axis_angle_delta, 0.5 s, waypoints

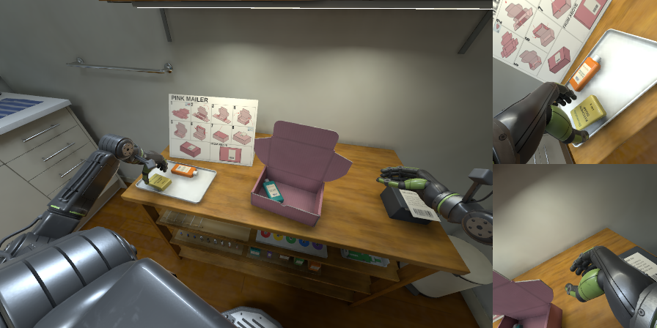R 623 -140 984, 21 88 -43, 97 -24 0, 26, tips 15 26 125, 21 67 125, 4 67 125, -13 68 122, -28 70 109. L 329 605 864, -15 19 -97, -98 -13 13, 70, tips 15 -4 125, 21 -90 125, 4 -89 125, -12 -90 122, -28 -92 108. Base. Head 30 43. Camera 93 43 1373, 64 37 -68, 50 -86 0

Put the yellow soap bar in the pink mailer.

right position: 0.0 0.0 0.0; gripper: 2.6; thumb: 0.0 0.0 -0.1; index: 0.0 0.0 0.0; middle: 0.0 0.0 0.0; ring: 0.0 0.0 0.0; little: 0.0 0.0 0.0
left position: -0.1 -0.2 -3.6; rotation: 0.05 -0.04 1.00 0.4; gripper: 6.8; thumb: 0.0 -0.2 0.0; index: 0.0 0.2 0.0; middle: 0.0 0.2 0.0; ring: 0.0 0.2 0.0; little: 0.0 0.2 0.1
base: 0.0 0.0 0.0
head: -0.1 0.0
